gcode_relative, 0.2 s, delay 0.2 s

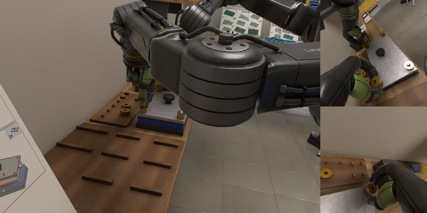R 485 -147 76, 0 -1 -100, 76 -65 1, 30, tips 14 23 124, 24 68 125, 6 68 125, -10 43 58, -22 41 53. L 485 35 77, 0 1 -100, -3 100 1, 30, tips 17 -23 124, 24 -68 125, 7 -68 125, -10 -42 57, -22 -41 51. Base. Camera 330 717 327, 15 -92 -35, -98 -20 10

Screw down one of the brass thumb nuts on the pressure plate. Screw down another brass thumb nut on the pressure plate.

T1 G91 G1 X0.8 Y0.3 Z-0.1 A0.0 B-0.1 C18.6 S31.4
T1 M100 (ring) 0.1 0.7 0.8
T1 M100 (little) -0.2 0.5 1.0
T2 G91 G1 X1.0 Y-0.2 Z0.0 A0.0 B-0.2 C18.1 S31.5
T2 M100 (thumb) -1.2 0.1 0.0
T2 M100 (middle) 0.0 -1.1 0.5
T2 M100 (ring) 0.0 0.5 2.3
T2 M100 (little) 0.0 -0.5 1.1
